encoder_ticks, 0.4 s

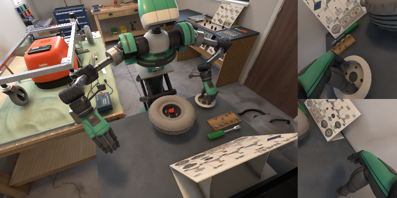R joints 76 65 -44 74 89 -78 -25, 583 -436 194, 0 0 -100, 89 46 0, 95, tips 15 -8 124, 21 102 126, 4 102 125, -12 103 122, -27 100 104. L joints 56 68 -65 135 34 -73 68, 437 182 26, 2 -1 -100, -100 1 -2, 47, tips 17 1 126, 16 -78 129, 6 -44 74, -10 -41 66, -21 -39 59. Torso joints 233. Base. Camera 939 -349 690, -70 20 -69, 34 94 -7
2909,2790,1547,2887,3057,1165,1768,95,15,-8,124,21,102,126,4,102,125,-12,103,122,-27,100,104,2681,2821,1308,3581,2438,1217,2824,47,17,1,126,16,-78,129,6,-44,74,-10,-41,66,-21,-39,59,233,0,0,2048

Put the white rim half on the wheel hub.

2909,2790,1547,2887,3057,1165,1768,95,15,-9,124,21,102,125,4,102,125,-12,103,122,-28,102,104,2685,2816,1309,3576,2450,1211,2819,96,19,40,108,17,-133,106,6,-43,75,-10,-40,66,-21,-39,59,233,0,0,2048
